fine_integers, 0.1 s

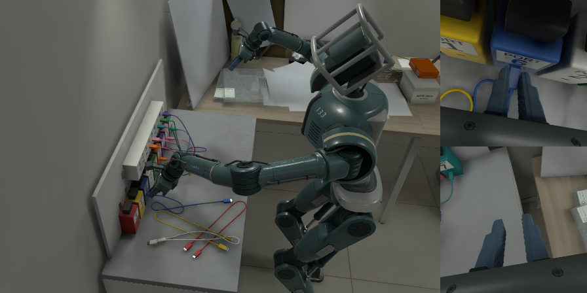R 462 -408 260, 57 -1 -82, 0 -100 1, 22. L 684 182 45, 57 1 -82, 2 -100 0, 12. Base. Camera 317 1190 1175, 9 -75 -65, -99 -13 2
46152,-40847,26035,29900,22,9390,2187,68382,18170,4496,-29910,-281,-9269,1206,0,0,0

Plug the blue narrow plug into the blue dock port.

46134,-40855,26018,29898,23,9395,2187,68374,18149,4560,-29898,-295,-9289,2706,1,3,-1
